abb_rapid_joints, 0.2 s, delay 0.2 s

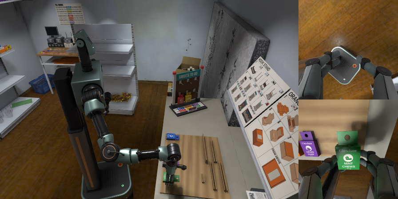R joints 12 55 77 59 -98 99, 434 -556 890, -4 11 -99, -33 -94 -9, 50, tips 0 -34 145, 12 34 146, -12 34 147. L joints -54 10 133 0 -99 -142, 53 292 771, -34 14 -93, 82 52 -22, 39, tips 0 29 146, 12 -28 146, -12 -28 147. Torso joints 742. Base. Camera 200 -1209 1878, 17 82 -55, 97 -22 -3
T_ROB_R: MoveAbsJ [12.1,54.8,76.9,59.2,-98.0,99.1], vmax, fine, tool0;
T_ROB_R: g_MoveTo 50.2;
T_ROB_R: Set_thumb [0.0,-33.6,145.3];
T_ROB_R: Set_index [11.5,33.9,146.4];
T_ROB_R: Set_middle [-11.5,33.6,146.6];
T_ROB_L: MoveAbsJ [-54.5,9.9,132.9,0.1,-98.6,-142.4], vmax, fine, tool0;
T_ROB_L: g_MoveTo 39.5;
T_ROB_L: Set_thumb [0.0,28.7,145.7];
T_ROB_L: Set_index [11.5,-27.6,146.2];
T_ROB_L: Set_middle [-11.5,-28.2,146.8];
Set_torso [742.1];
Set_base [0.0,0.0,0.0];

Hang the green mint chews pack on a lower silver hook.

T_ROB_R: MoveAbsJ [21.3,49.2,71.9,66.0,-99.0,84.5], vmax, fine, tool0;
T_ROB_R: g_MoveTo 35.3;
T_ROB_R: Set_thumb [0.0,-17.0,141.4];
T_ROB_R: Set_index [11.5,20.4,143.6];
T_ROB_R: Set_middle [-11.5,19.2,143.6];
T_ROB_L: MoveAbsJ [-54.5,10.0,132.9,0.1,-98.6,-142.4], vmax, fine, tool0;
T_ROB_L: g_MoveTo 39.6;
T_ROB_L: Set_index [11.5,-28.0,146.2];
T_ROB_L: Set_middle [-11.5,-28.1,146.9];
Set_base [0.2,0.2,0.0];
